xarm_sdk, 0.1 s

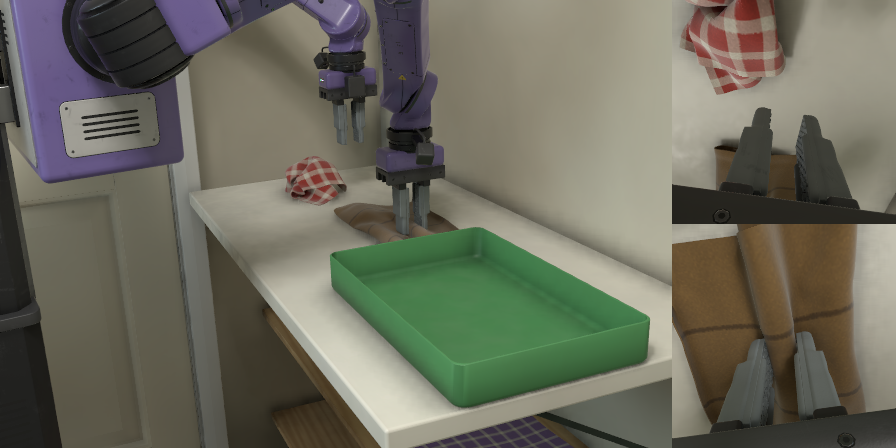R 504 -79 26, 0 0 -100, -99 14 0, 21. L 551 193 114, 0 0 -100, 99 -14 0, 22. Base. Camera -156 -1108 426, 43 85 -31, 88 -47 -5
right.set_servo_cartesian([504.2, -79.3, 26.1, 180.0, 0.1, -97.9])
right.set_gripper_position(186)
left.set_servo_cartesian([550.8, 193.5, 114.4, 180.0, -0.1, 82.1])
left.set_gripper_position(197)
base.move(0.0, 0.0, 0.0)

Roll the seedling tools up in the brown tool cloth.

right.set_servo_cartesian([502.4, -78.9, 62.0, 180.0, 0.1, -97.8])
right.set_gripper_position(97)
left.set_servo_cartesian([550.6, 193.3, 114.9, 179.9, -0.1, 82.1])
base.move(0.1, 0.0, 0.0)
